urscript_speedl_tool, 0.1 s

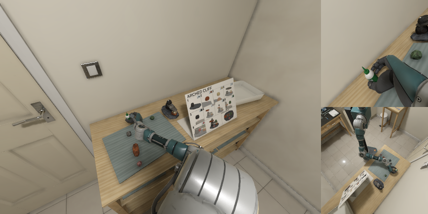R -223 629 597, -81 42 41, 46 1 89, 30, tips 15 23 125, 24 68 126, 6 67 125, -10 43 56, -22 42 51. Base. Head -57 41. Camera 672, 0 66 75, 100 0 0

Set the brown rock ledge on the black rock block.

speedl(in_tool([0.000, 0.000, 0.000, 0.00, 0.00, 0.00]), a=5)
rq_move(133)
set_thumb([0.000, 0.000, 0.000])
set_index([0.000, 0.000, 0.000])
set_middle([0.000, 0.020, 0.001])
set_ring([0.000, 0.000, 0.000])
set_little([0.000, 0.010, 0.000])
set_base([0.000, 0.000, 0.00])
set_head([0.00, 0.00])
